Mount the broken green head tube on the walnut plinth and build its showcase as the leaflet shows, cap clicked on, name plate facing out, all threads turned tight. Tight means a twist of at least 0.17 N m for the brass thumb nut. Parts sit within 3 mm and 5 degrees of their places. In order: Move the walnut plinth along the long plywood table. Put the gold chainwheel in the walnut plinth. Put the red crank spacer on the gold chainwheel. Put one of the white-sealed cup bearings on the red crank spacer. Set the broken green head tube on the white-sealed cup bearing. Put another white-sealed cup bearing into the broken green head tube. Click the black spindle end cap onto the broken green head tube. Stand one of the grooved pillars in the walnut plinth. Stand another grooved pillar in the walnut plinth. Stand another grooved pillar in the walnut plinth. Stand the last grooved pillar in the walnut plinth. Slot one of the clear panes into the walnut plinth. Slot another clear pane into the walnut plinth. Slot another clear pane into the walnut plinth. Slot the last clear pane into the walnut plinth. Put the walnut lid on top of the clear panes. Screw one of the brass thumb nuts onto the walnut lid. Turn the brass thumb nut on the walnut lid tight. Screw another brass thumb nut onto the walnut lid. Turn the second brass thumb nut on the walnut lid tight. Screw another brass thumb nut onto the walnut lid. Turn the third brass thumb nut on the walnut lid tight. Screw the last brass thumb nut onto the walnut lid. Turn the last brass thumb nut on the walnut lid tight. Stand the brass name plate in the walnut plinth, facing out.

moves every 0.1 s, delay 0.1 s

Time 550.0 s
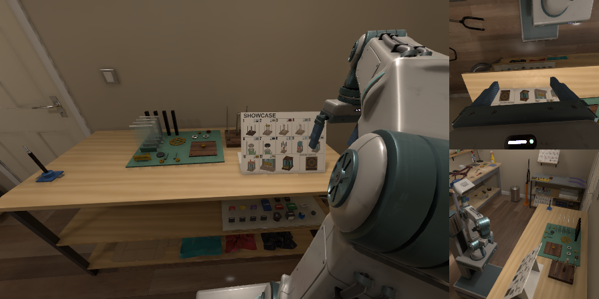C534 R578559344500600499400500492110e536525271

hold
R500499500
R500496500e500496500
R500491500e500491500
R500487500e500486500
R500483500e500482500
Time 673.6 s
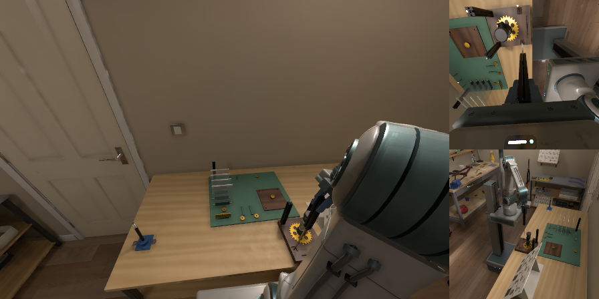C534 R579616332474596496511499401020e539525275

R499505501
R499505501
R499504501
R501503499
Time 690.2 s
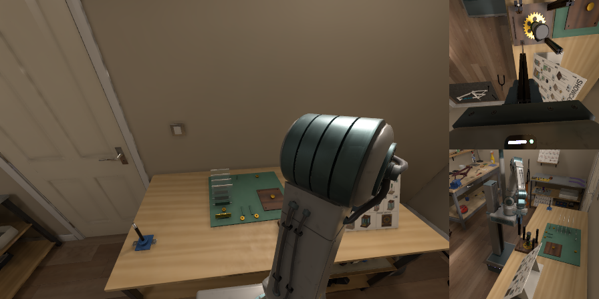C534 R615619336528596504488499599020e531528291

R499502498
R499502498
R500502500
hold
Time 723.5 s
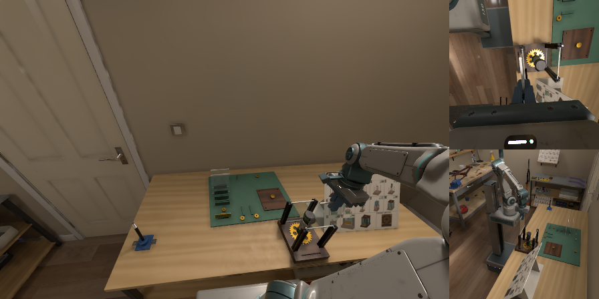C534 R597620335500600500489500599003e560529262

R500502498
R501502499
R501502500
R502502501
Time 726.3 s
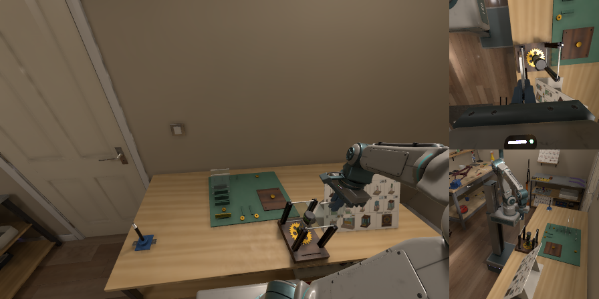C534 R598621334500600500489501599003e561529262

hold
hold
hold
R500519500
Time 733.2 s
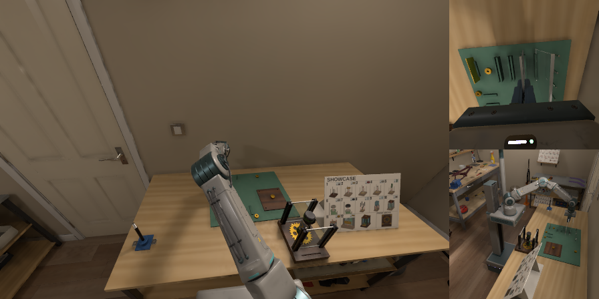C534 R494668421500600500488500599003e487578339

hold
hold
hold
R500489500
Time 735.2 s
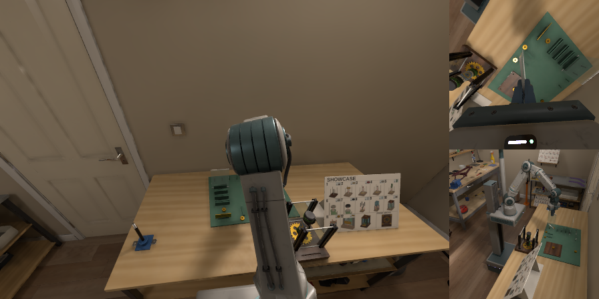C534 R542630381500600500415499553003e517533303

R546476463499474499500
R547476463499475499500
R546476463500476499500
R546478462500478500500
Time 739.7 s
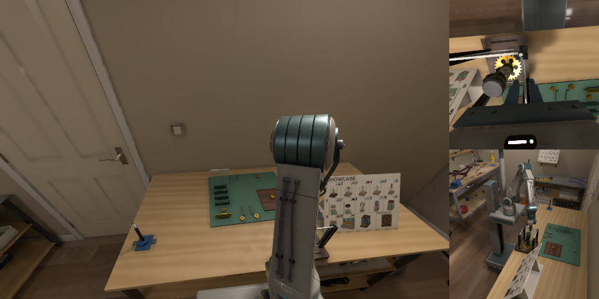C534 R579654349501600499401501488021e532532304

R490440509500488500500
R481448518500484500500
R469461529500482500500
R460476538499480500500
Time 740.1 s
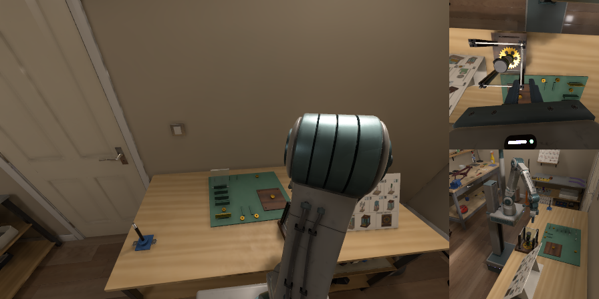C534 R574631355501600500404501471021e532528290

R455489542499479500500e483506519
R454500543500478500503
R453506543500478501500
R454510542500478501500
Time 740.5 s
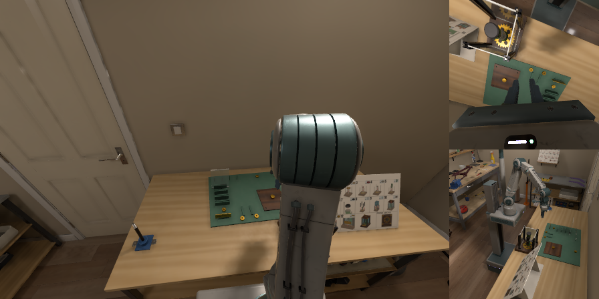C534 R556627372501600500417501444024e525531300

R455512543500477500500
R454513542501477500500
R454513542501476501500
R455512542500477501500
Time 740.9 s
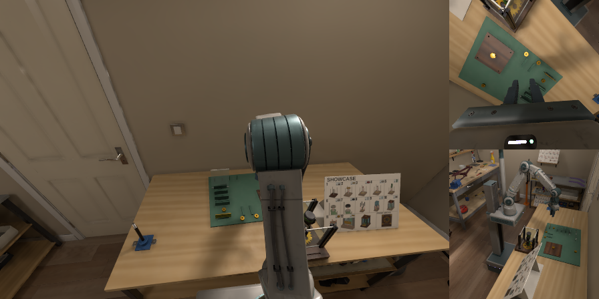C534 R537632390501600500440500420024e518538313

R455512543500477501500
R455513543501477500500e482527532
R455513542501478500500
R455515541501479500500
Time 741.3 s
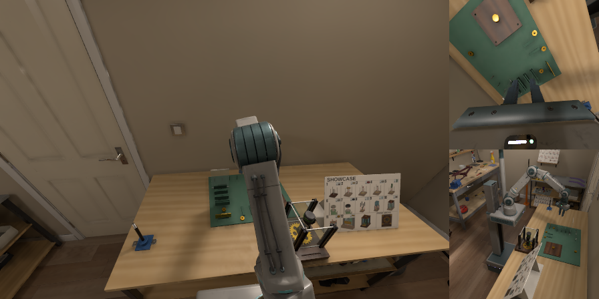C534 R518637408501600500470500405024e511550327

R456517541501480501500
R458522541500481501500
R460527539500482501500
R468531531501485500500
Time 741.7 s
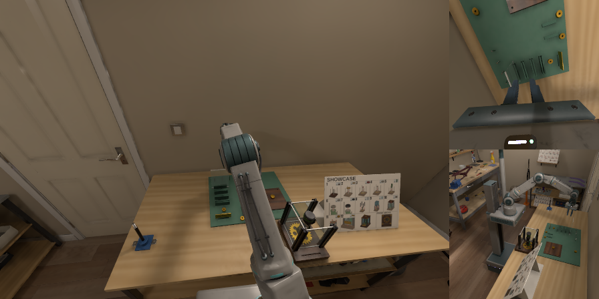C534 R500645425500600499498499400024e506568342

R480529519501489500500
R491521509501494501500
R498511504
hold
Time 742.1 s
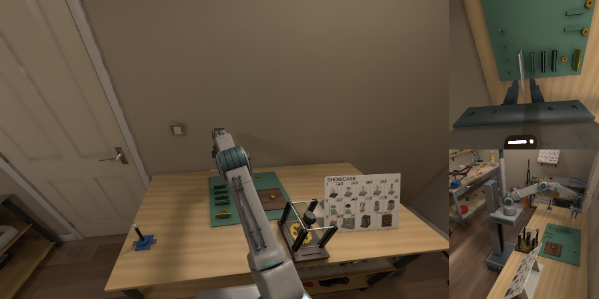C534 R492656432500600499512500401024e505578347

hold
hold
R501500500
hold
R501506500
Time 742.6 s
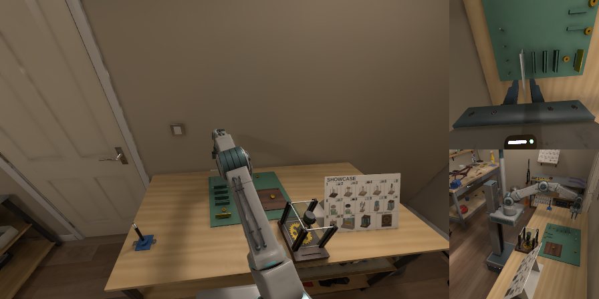C534 R492656432500600500512500401024e505577347

R500516501
R500525501
R501527501
R501522501
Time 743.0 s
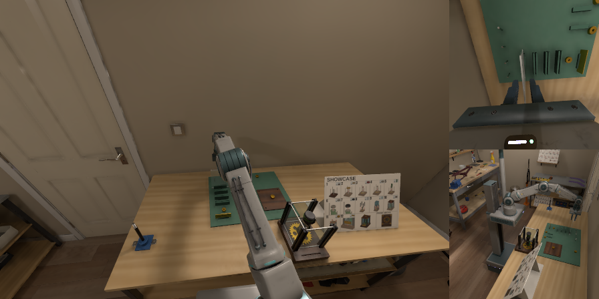C534 R492663432500600500512500401024e505581349

R501514501
R500507500
hold
hold
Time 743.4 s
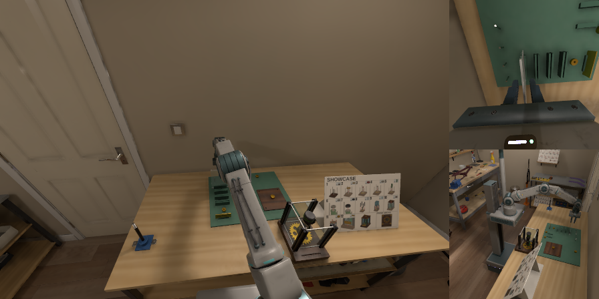C534 R493669433500600500512500401024e504583350

hold
R500500500500500500477
hold
hold
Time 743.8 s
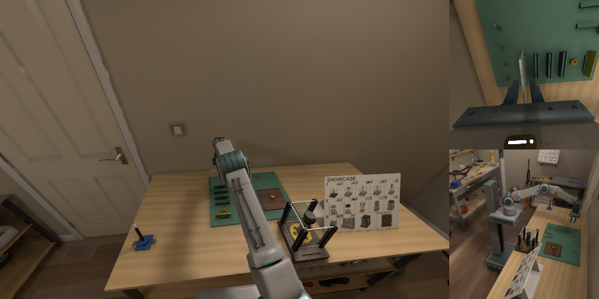C534 R493669433500600500512500401005e504583350

hold
hold
hold
R500489500
R500478500e498493496
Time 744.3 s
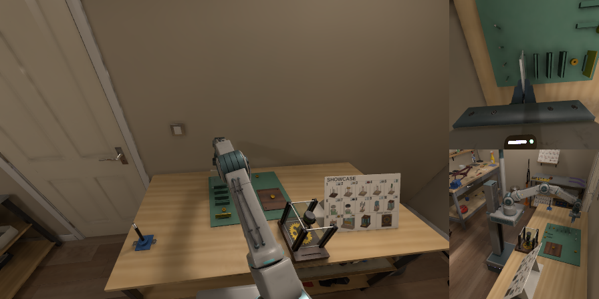C534 R493668433500600500512500401003e504582349

R500469500
R502468498
R511470492500503499500
R522474482500507499500
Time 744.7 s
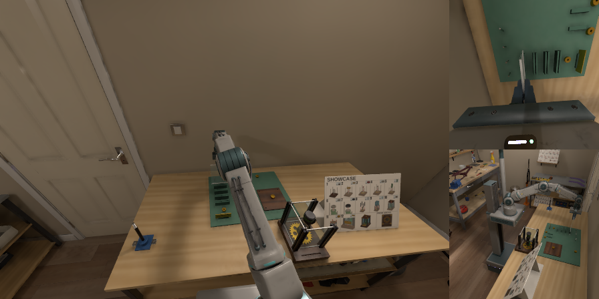C534 R494655431500600500510500401003e505575346

R533471473500512500500
R540466466500515500500
R544463463499518500500
R545463463499519500500
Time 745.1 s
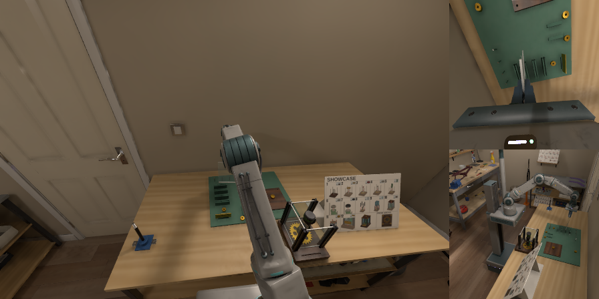C534 R509642419500600501490501401003e510556334

R544463464499520500500e513463465
R545463463499521499500e512467465
R545464463499522499500e514471465
R547467464499522500500e516475466
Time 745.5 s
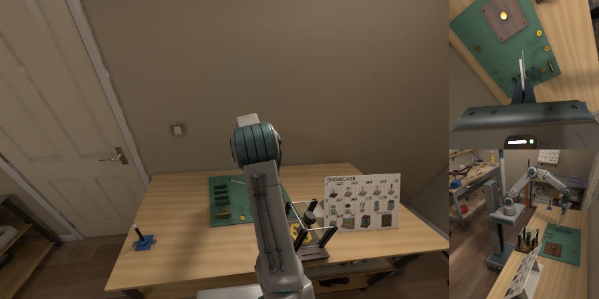C534 R528627403500600500461500408003e516542319

R550470464500522500500
R551473464500522500500
R553476465499523500500
R555480466499523499500
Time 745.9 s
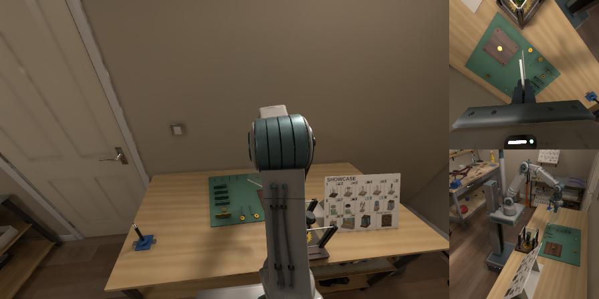C534 R548615388500600501434500425003e524534306

R557485467499523499500
R558488467500522500500
R560492468500521500500
R560496469500521500500
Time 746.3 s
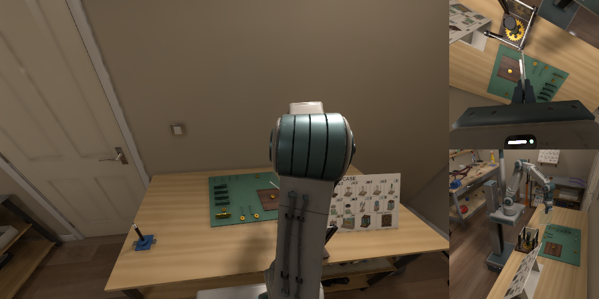C534 R572610374500600500414500450003e531530299

R560499470500520499500
R561501470500519499500e511503507
R561504470499518500500
R558507472500516500500
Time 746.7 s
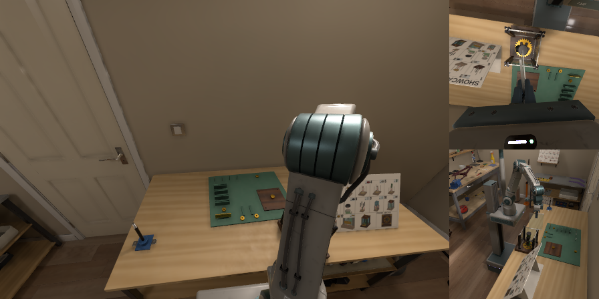C534 R597611361500600500403500476003e536531301

R545510478500512499500
R530511485500509499500
R513509494
R504505499
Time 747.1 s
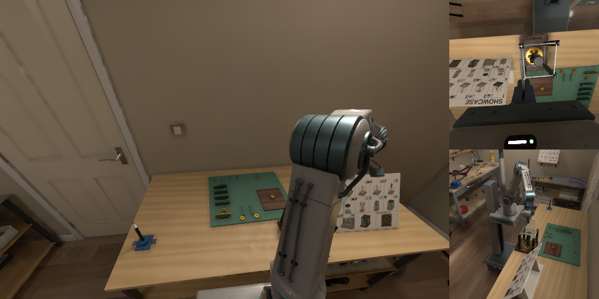C534 R611615354501600500401501489003e541533305

R500502500
hold
hold
hold
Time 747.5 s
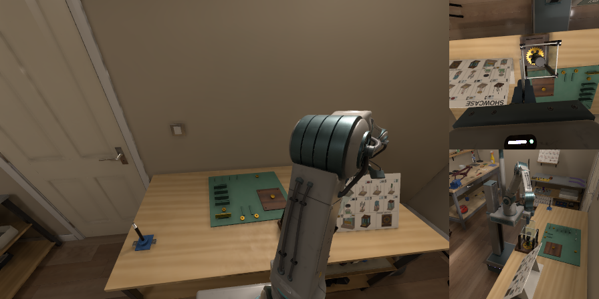C534 R611615354501600500401501489003e541533305

R500507497
R500513494
R500513495
R500509498
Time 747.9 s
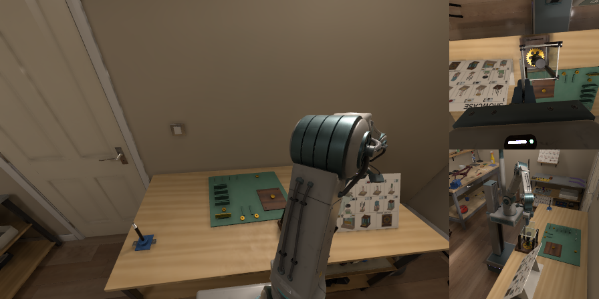C534 R611619352501600500401501489003e541534305

R499508500
R500507501
hold
hold
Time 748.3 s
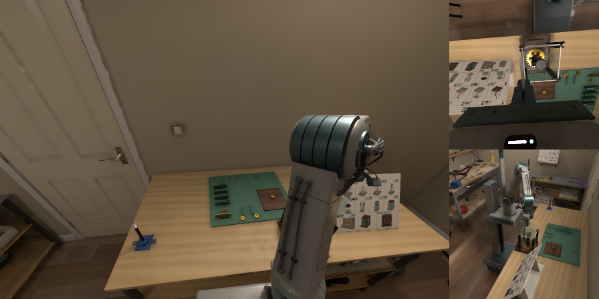C534 R611622352501600500401501489003e541534306

hold
R500518499
R500538500
R500548500
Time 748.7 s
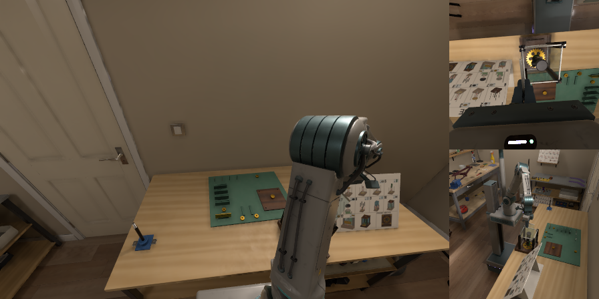C534 R611630352501600500401501489003e542536310

R500547500
R500546499e507514523
R500546499
R500546500
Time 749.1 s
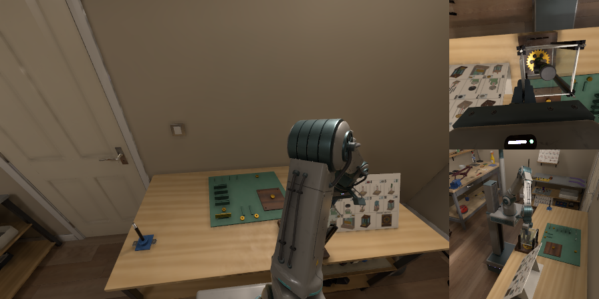C534 R611649352501600500401501489003e546541319

R500544499
R500531500
R500516500
R500505500
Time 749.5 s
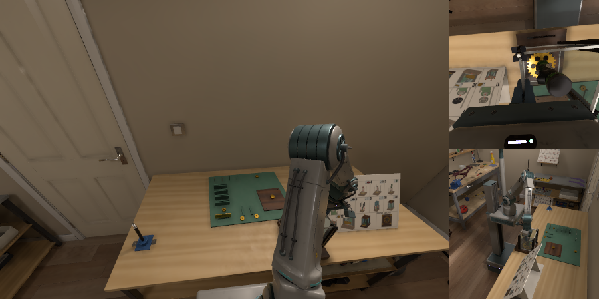C534 R611663352501600500401501489003e550546324

hold
hold
R500500500500500500518
hold
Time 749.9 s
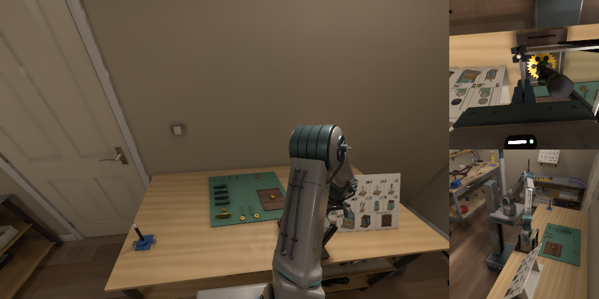C534 R611663352501600500401501489004e550547324

hold
hold
R500498500
R500488500
R500475500
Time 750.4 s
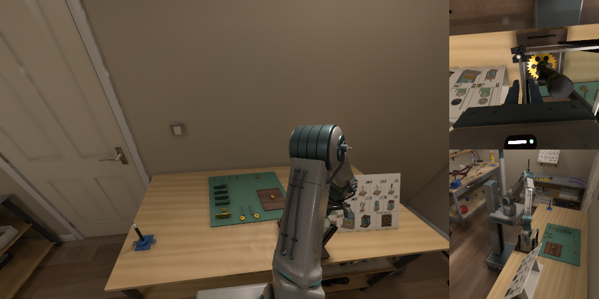C534 R611663352501600500401501489021e550546324

R499458500
R498446502500500500505e483482479
R494444510e482485481
R487453520499500500505
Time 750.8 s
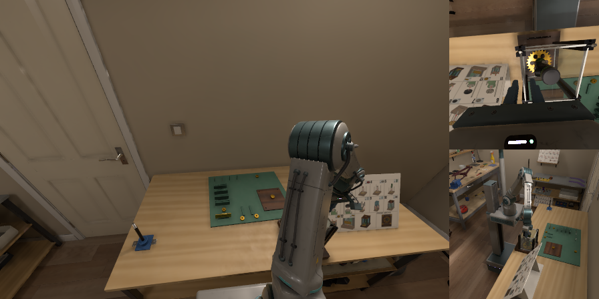C534 R611644353501600500401501489026e543539315

R479481533
R473510542500500501506
R472533544
R475540541500499500505
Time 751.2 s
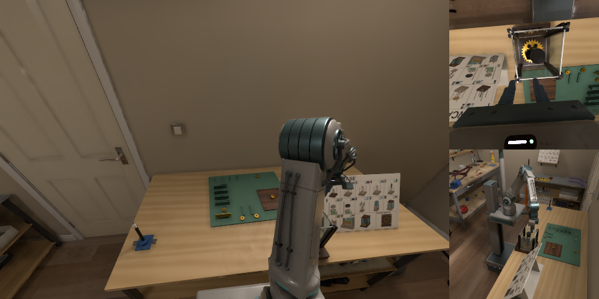C534 R602640367500600500401500489037e539542321

R476543538500499500500
R476544537500500500503e493528533
R476545536e492530533
R476545536e493532531
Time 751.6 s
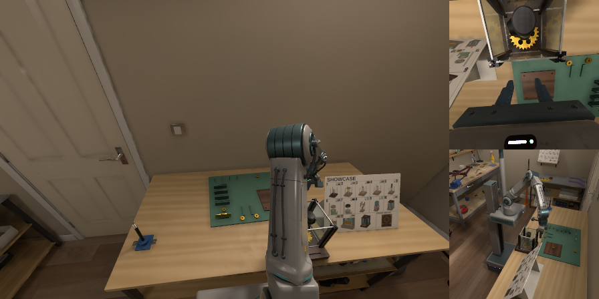C534 R592658383501600499401500488045e536553335

R476544536e494533529
R477544537501499500500e495535528
R477544537e495537527
R478543535e494539525
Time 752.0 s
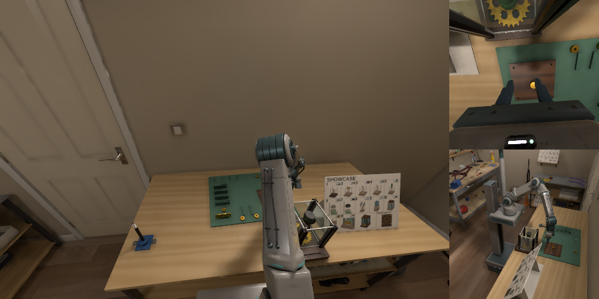C534 R582676399500600499401500488045e534568347

R482535528
R487524520501500501500
R494513510
R499506503
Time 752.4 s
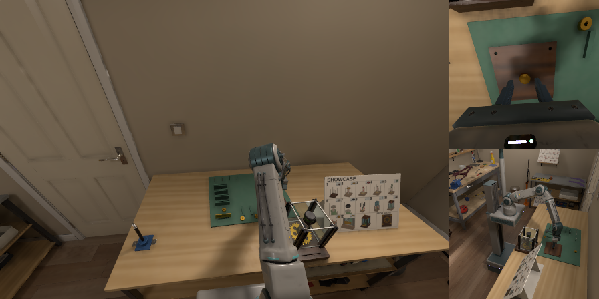C534 R576689409500600500401500488045e533579352

hold
hold
R500511497
R501521495
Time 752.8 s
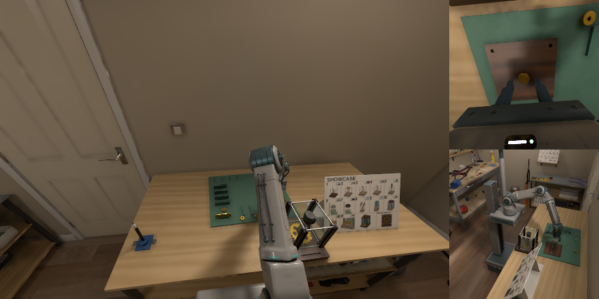C534 R576691409500600500401500487045e533580353

R501520496
R501511499
hold
hold
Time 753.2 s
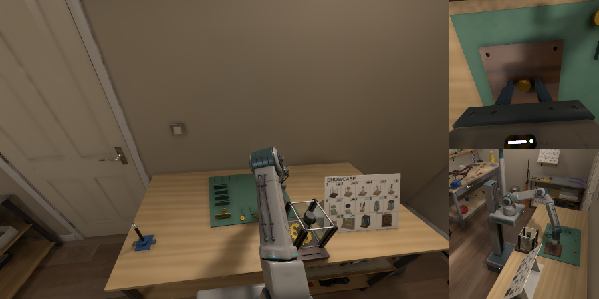C534 R576697408500600500401500487045e534583354

R500500500500500500471
R500500499
hold
hold
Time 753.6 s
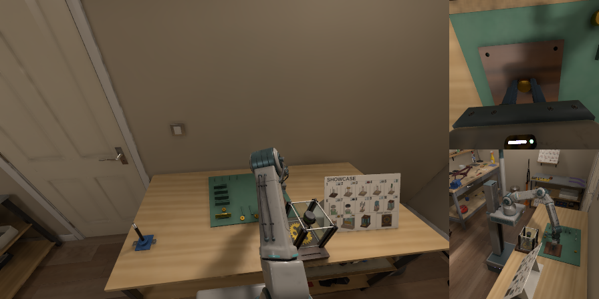C534 R576697408500600500401500487027e534582354

hold
hold
R500485500
R500469500
R500451500e491473487
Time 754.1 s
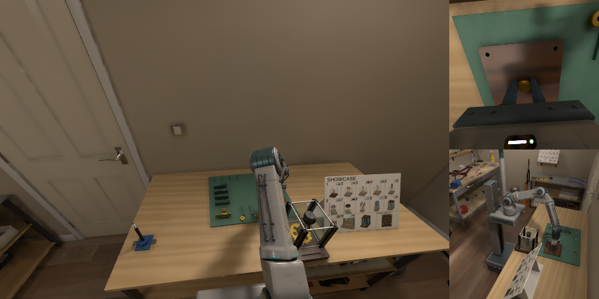C534 R576692408500600500401500487027e533579352

R500443498
R501439496
R504439491
R506441485
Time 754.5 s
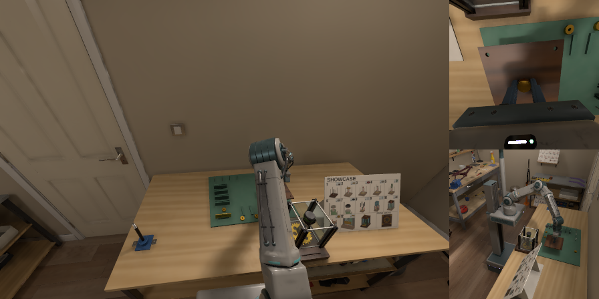C534 R577668406500600500401500488027e531565344

R508444479
R511450470e497468471
R514455462499501500500
R516464455
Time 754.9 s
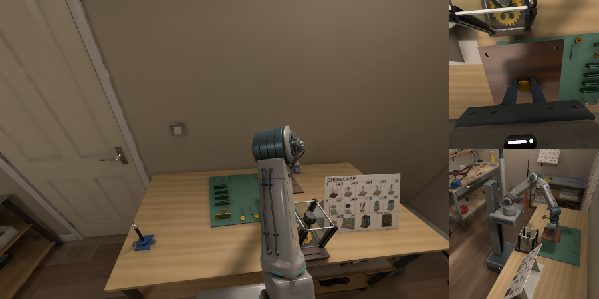C534 R581646394500600500401500488027e530551332

R519473450
R521481446
R521487444
R521496444
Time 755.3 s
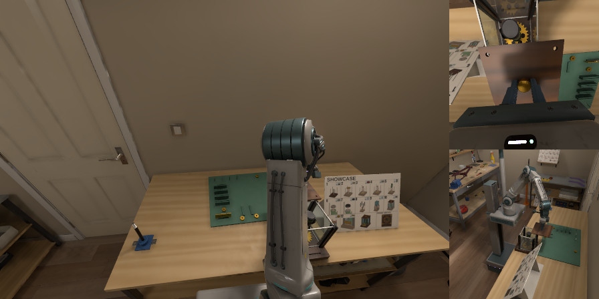C534 R589637372500600500401500489027e533539317

R519505447e507486476
R514514463
R507519480
R503515493
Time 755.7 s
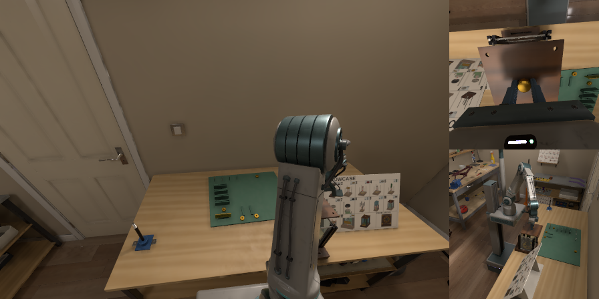C534 R594642356500600500401500489027e536536311

R501507498500500499500
R500501500
hold
hold
